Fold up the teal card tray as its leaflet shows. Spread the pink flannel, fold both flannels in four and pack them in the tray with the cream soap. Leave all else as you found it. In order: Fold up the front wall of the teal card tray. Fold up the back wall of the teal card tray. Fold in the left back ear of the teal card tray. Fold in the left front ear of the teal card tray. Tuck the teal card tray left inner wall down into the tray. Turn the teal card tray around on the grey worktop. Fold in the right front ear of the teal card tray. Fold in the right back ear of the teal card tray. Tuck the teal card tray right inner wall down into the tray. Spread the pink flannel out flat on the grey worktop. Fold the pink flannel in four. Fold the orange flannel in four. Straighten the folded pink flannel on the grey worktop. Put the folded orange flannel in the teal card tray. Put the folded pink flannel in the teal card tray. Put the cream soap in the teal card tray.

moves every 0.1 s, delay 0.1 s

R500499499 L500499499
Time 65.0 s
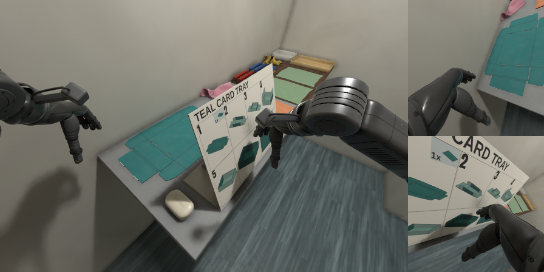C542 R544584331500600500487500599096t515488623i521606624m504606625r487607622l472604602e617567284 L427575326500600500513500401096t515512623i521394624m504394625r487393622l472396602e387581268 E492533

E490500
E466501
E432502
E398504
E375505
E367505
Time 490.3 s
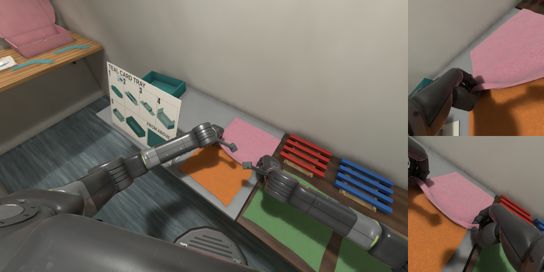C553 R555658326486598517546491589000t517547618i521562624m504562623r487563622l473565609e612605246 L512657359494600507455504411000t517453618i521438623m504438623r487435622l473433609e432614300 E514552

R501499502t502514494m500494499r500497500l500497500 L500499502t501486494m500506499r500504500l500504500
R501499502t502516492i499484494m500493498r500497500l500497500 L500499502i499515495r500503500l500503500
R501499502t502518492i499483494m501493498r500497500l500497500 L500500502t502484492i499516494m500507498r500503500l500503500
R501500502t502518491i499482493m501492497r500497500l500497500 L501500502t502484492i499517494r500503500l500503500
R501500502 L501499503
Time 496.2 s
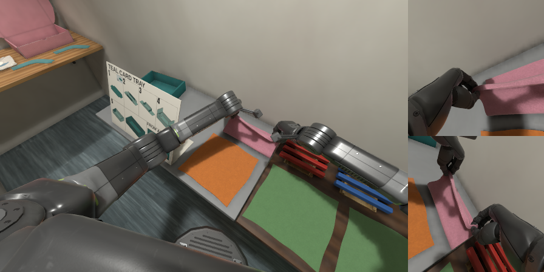C553 R575640352500599513501487599000t519547620i522561626m504557625r487552622l473554609e620585257 L532640385499599514466513407000t516452620i518438626m503443625r487448622l473445609e458602312 E514552

R508511510 L508510510
R507511509 L507511509
R506511508 L506512508
R505511506 L505512507
R504512505 L504511505
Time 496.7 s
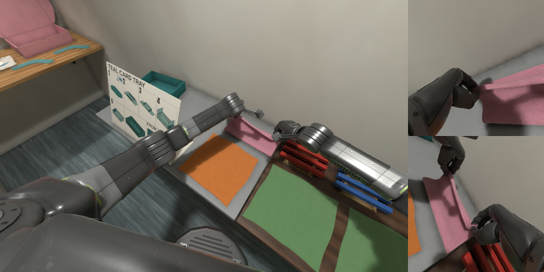C553 R579646357501599514501486599000t519548620i522561626m504557625r487552622l473554609e618587259 L536646390500599515466513407000t516452620i518438626m503443625r487448622l473445609e464600313 E514552

R503511504 L502510504
L500506502
hold
hold
R499499499
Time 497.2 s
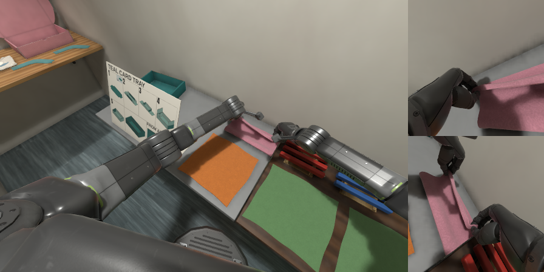C553 R580650359500599514501486599000t519548620i522561626m504557625r487552622l473554609e617589260 L538650392500599515466514407000t516452620i518438626m503443625r487448622l473445609e468599312 E514552

L499499499
hold
hold
hold
R498498499
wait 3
Rt500518490i498480492m501493496r500501500l499502500 Lt503482491i502520493m501506497r500498500l499499500
Rt498502498i498491496m500501498r500508501l499508501 Lt501498499i502509497m501499499r500492501l499492501
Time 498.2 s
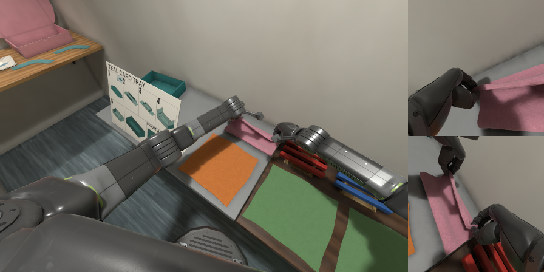C553 R580650359501599514501486599000t519548620i522561626m504557625r487552622l473554609e617589260 L538650392500599515466514407000t516452620i518438626m503443625r487448622l473445609e468599312 E514552

Rt497483503i498504499m500510500r500511500l499515501 Lt499517503i502497499m501490500r500486500l499487501
Rt496477504i499509499m500512500r500516500l500515500 Lt498524504i500492499m500488500r500489499l500486500
Rt497475504i500510500m500512501 Lt498526504i500491500m500487501r500491499l501492499
Rt499486502i500507500m500506501r500508500l501505499 Lt499514502m500494501r500494500l501494499
Rt500496500i500502500m500501500 Lt500504500i500498500
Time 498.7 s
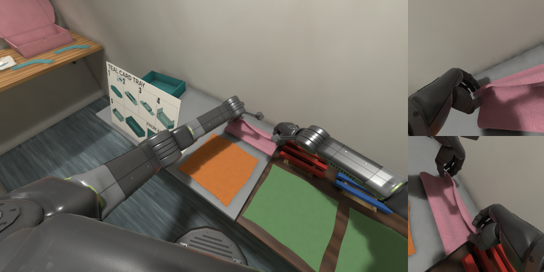C553 R580650359501599514501486599026t515527624i521568625m504569625r487568622l472570610e617589260 L538650392500599515466514407027t515473624i521432625m504431625r487434621l472431609e468599312 E514552

Rt500501500m500499500 Lt500499500m500501500
R500497500i500499500 L499497500r500499500e500496503
R500495501 L500495501t500499500e500493505
R501491503 L501491503e501490506
R502488504 L502488503e503489506
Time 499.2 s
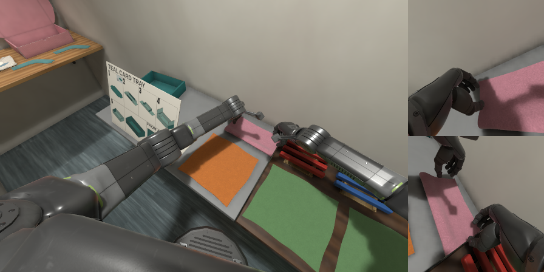C553 R581649359501599514501486599031t515523624i521570625m504570625r487571622l473572609e617589260 L538649393500599515466514407032t515477624i521430625m504430625r487430621l473428609e468598313 E514552

R503485504 L502485504e503489506
R503484504 L503484504
R501486503 L502487502
R500492501 L501491501
hold
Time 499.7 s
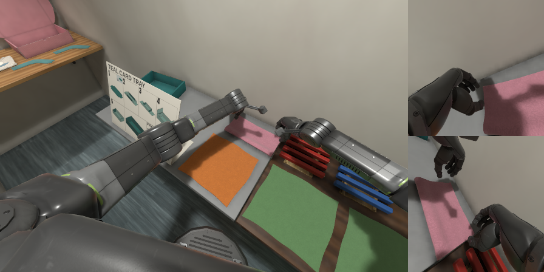C553 R582644362501599514501486599031t515524624i521570625m504570625r487571622l473572609e618586261 L540644395500599515466514407032t515476624i521430625m504430625r487430621l473428609e469593316 E514552

hold
hold
R499498498499499500500m500501500l500501500 L495494492r500499500
R499497497499497500500t500499500i500501500r500501500 L491489485501500500500t500501500i500499500m500499500l499499500
R500495496499494499500 L485482476r500499500
R499495496499493499500i500502500m500501500l500501500 L483478469502501500500t500502500i500499500m500498500r500498500l500498500
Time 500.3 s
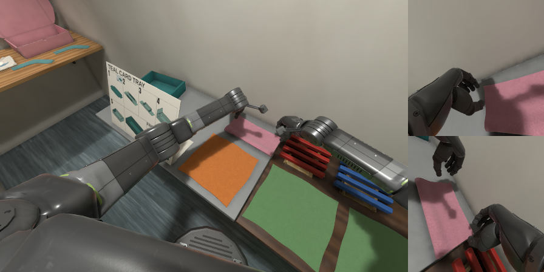C553 R582643361500599513499487599032t515523624i521570625m504570625r487571622l473573609e618585261 L538641392500599515466514407032t515477624i521430625m504430625r487429621l473428609e465595315 E514552

R500494495498492499500t500499500e505488501 L484477465502501500500i500499500
R501494495498492499500t500498500m500502500r500501500l500502500 L486479463502501500500t500502500i500499500m500498500r500498500l500498500
R502494495498492499500i500501500 L488482463501501500500i500499500m500499500e477508497
R501496495497492499500i500501500r500502500 L489484463501501500500i500499500m500499500
R500495495497492499500 L491487463502501500500i500499500l500499500
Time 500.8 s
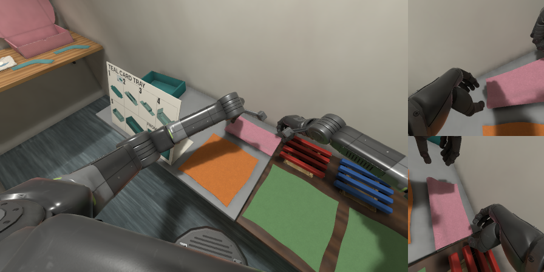C553 R583641359500599510486490598036t515521624i521572625m504572625r487572622l473575609e621580261 L532632376500598519465518408036t515479624i521428625m504427625r487427621l473425609e451602314 E514552

R500494496498492499500t500499500i500501500m500501500l499501500 L492489463t500501500i500499500m500499500r500499500
R500494495498492499500 L495492462502501500500
R500495495498492500500t500498500i500502500m500502500r500501500l500502500 L497492461502501500500i500499500l500499500
R500495495498491500500m500501500 L501493459502501500500
R501495495498492499500m500501500r500502500l500502500 L503493459502500500500t500501500e502507493
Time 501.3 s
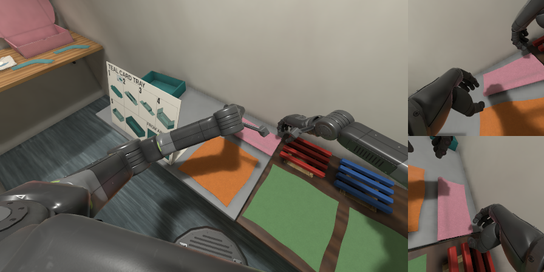C553 R584639357501600507474494596038t515520624i521573625m504573625r487574622l472576609e622577261 L529627360501597523463521409038t515480624i521427625m504426625r487426621l473424609e445607310 E514552

R501495495497492499500m500501500 L506494457502501500500e506507493
R500495495497492499500t500498500i500501500 L508495457502501500500m500499500r500499500e510508492
R500495495498492499500m500501500l500501500 L510496455502501500500e514510490
R500494495498492499500i500501500m500501500r500501500 L512496456502501499500e518509490
R501495495498493499500 L511497463
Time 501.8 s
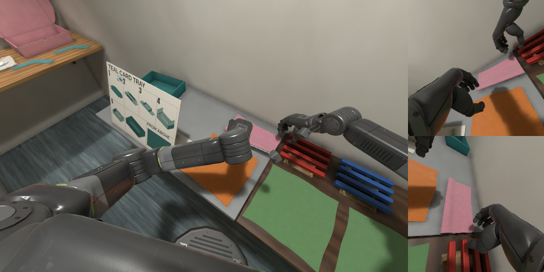C553 R584637355501600502459498591042t514518624i521575625m504575625r487576622l472578609e623575261 L533624338502596527462525411040t515481624i521426625m504426625r487425621l473424609e448611306 E514552

R500496497499495500500 L509499473501500500500
L504499486
R498498499500499500500 L501499494
R498499499
hold
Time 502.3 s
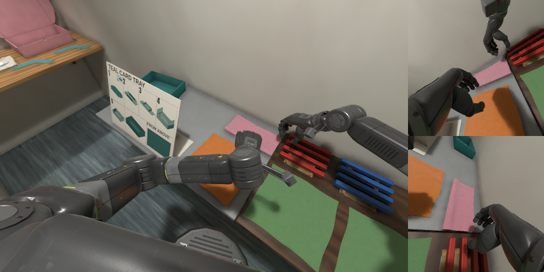C553 R585636354502600501453500588043t514518624i521576625m504576625r487577622l473578609e623574261 L537623327502596529462527411040t515481624i521426625m504425625r487425621l473424609e453613303 E514552

hold
B501501505
B503505518
B505510537
B507515553
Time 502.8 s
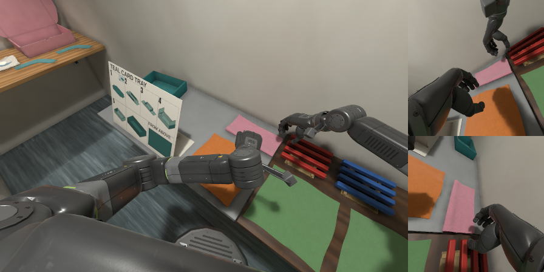C552 R584636354501600501453500588043t514518624i521576625m504576625r487577622l473578609e622574262 L537623327502596529462527412040t515481624i521426625m504425625r487425621l473424609e453613303 E514552

B508518562
B508518563
B507516558
B506512543
B503507524
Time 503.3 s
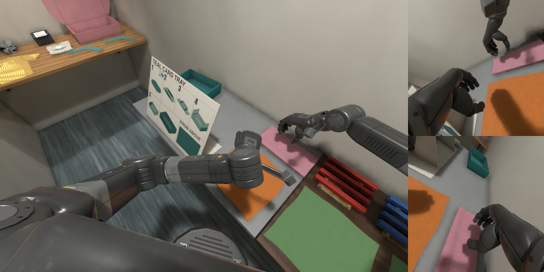C553 R584636353502600501452500588043t514518624i521576625m504576625r487577622l473578609e624574260 L537624327502596528462527411040t515481624i521426625m504425625r487425621l473424609e454613302 E514552

R501498498500500500500
hold
hold
hold
hold
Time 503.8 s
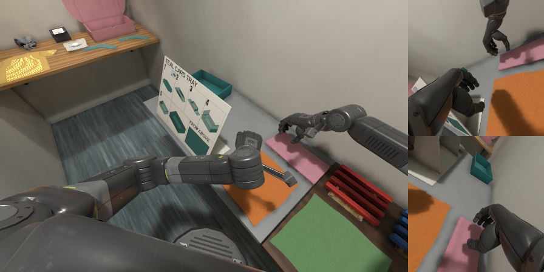C553 R585636354502600501453500588043t514518624i521576625m504576625r487577622l473578609e623574262 L537623327502596529462527412040t515481624i521426625m504425625r487425621l473424609e453613303 E514552

R498499500
hold
hold
hold
hold
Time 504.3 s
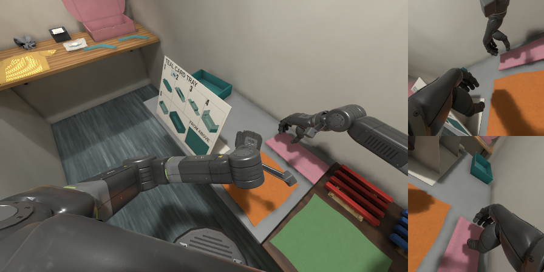C553 R585636354502600501452500588043t514518624i521576625m504576625r487577622l473578609e623574261 L537623327502596528462527411040t515481624i521426625m504425625r487425621l473424609e453613303 E514552

R499500501
R498508508499498499500
R498516515498497499500i500501500l500501500
R497521519498496499500
R497521519498496499500
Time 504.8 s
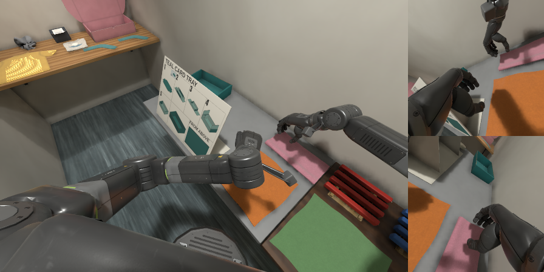C553 R585638356502600500451501587043t514518624i521576625m504576625r487577622l473578609e620575265 L537623327502596528462527411040t515481624i521426625m504425625r487425621l473424609e453613303 E514552

R497519517498495498500
R498517515498495498500m500501500r500501500
R499514512499496498500
R499513508499496498500
R499511505
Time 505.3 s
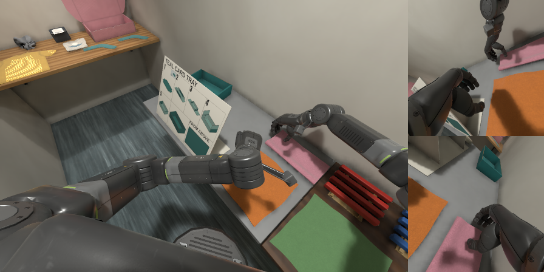C553 R584649365505600496444506583044t514517624i521577625m504577625r487577622l473579609e611580274 L537623327502596528462527411040t515481624i521426625m504425625r487425621l473424609e453613303 E514552

R498511503
R499510502
R499509501500500500500
R499507501
R499506501
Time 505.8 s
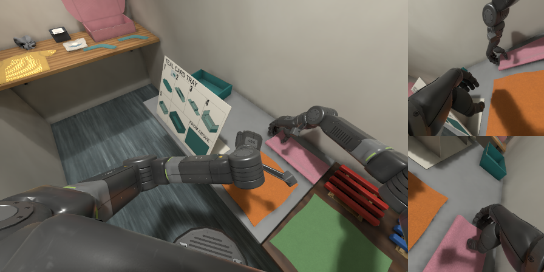C553 R584655367506600495442507581044t514517624i521577625m504577625r487577622l473579609e607583277 L537623327502596528462527411040t515481624i521426625m504425625r487425621l473424609e453613303 E514552

R499505500
R499504499
hold
Rt501502500i500498500m500497500r500497500l500497500
R500499499t501504500m500499500r500494500l500494500
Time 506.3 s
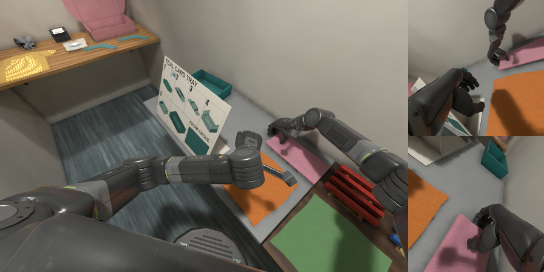C553 R584657367506600495442507581044t514518624i521577625m504577625r487577622l473579609e605585277 L537623327502596528462527411040t515481624i521426625m504425625r487425621l473424609e453613303 E514552

R500499498t501512498i500494499m500497499
R501499497499500499500t501504500i500496500m500496500l500497500
R501499497t501508499i500496500m500497500r500497500l500497500
R501499497499500499500t502518496i499490499m500494499r500496500l500497500
R501499497499500499500t503531489i499483495m500490497r500496500l500496500
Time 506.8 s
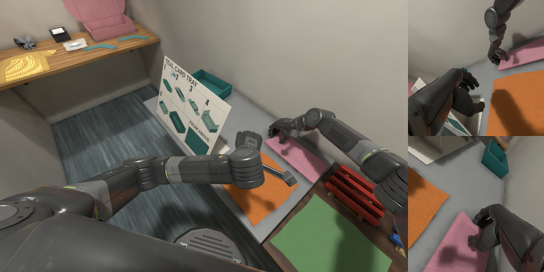C553 R585657366506600494442508581032t515525624i521571625m504572625r487571622l473573609e605585277 L537623327502596528462527411040t515481624i521426625m504425625r487425621l473424609e453613303 E514552

R500499497498500499500t503529489i499483495m500489497r500496500l500496500
R500499497498500499500t502519492i500488496m500491498r500495500l500494500
R500499497498500498500t502516493i500488497m500493499r500495500l500495500
R501499497498500498500t502517492i500486496m500493499r500495500l500495500
R501498497t502518492i500485496m500493499r500496500l500496500
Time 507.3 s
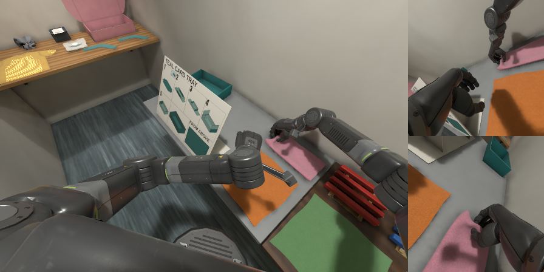C553 R585657365508599491443512581004t517543620i520562623m504563623r487564622l473566609e606584277 L537623327502596528462527411040t515481624i521426625m504425625r487425621l473424609e453613303 E514552

R501498497t502519491i500484495m501492498r500496500l500496500
R501498497t502520491r500497500l500497500
R501499497t501521489i499483494m501491497r500497500l500497500
R500499497t501522489r500497500
R500499497m500491497l500498500
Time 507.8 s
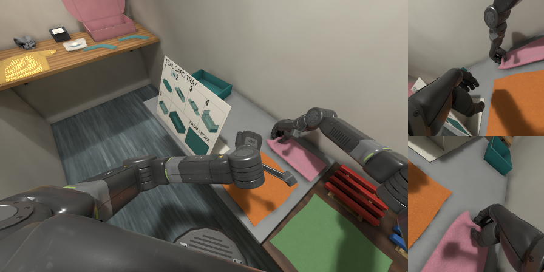C553 R586657364509599490443513581003t518543621i521561625m504561624r487559622l473560609e606584277 L537623327502596528462527411040t515481624i521426625m504425625r487425621l473424609e453613303 E514552

R500499497i499482494
Rt502523489m500491497l500499500
Rt502523488i499482493m500490496r500499500l500499500
Rt502524488i499481493r500498500l500498500
Rt502525488m501490496
hold
Rt502525487i500480492m501489496r500499499l500499500
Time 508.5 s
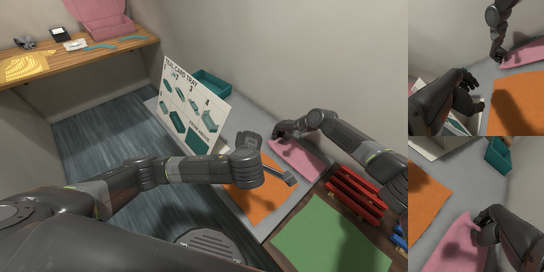C553 R587657363509599490443513581003t517543622i520561625m504560625r487555622l473557609e607584276 L537623327502596528462527411040t515481624i521426625m504425625r487425621l473424609e453613303 E514552

Rt502525487r500498499l500499500
Rt502526487
Rl500499500
Rt501526486m500489495
Ri497479492l500499500
R499496499
R499491498t501526486m501489495r500499500
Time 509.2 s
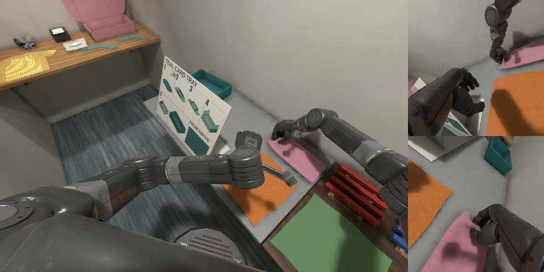C553 R587657363509599490443513581002t519543622i523561626m503559625r487553621l473555609e607584276 L537623327502596528462527411040t515481624i521426625m504425625r487425621l473424609e453613303 E514552

R500487498t501527486l500499500e507491498
R501484497
R501483497501500500500i497478491
R501484496
R502484496501500501500r500499500
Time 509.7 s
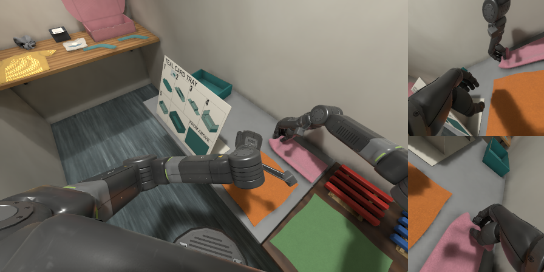C553 R587652362509599490443513581001t519543622i524560626m503557625r487552621l473554609e610580275 L537623327502596528462527411040t515481624i521426625m504425625r487425621l473424609e453613303 E514552

R502484495501500502500t499528485m501491496l500499500
R503484494502500503500
R503484494502500503500
R505484492502500503500
R505484491502500503500
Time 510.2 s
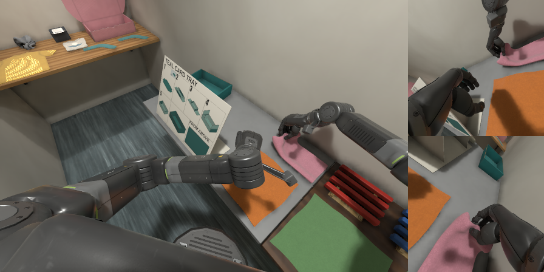C553 R589645360506600493443509581000t521543622i526560626m503554624r487551621l473553609e615578271 L537623327502596528462527411040t515481624i521426625m504425625r487425621l473424609e453613303 E514552

R504487493502500502500
R502493496
hold
hold
hold
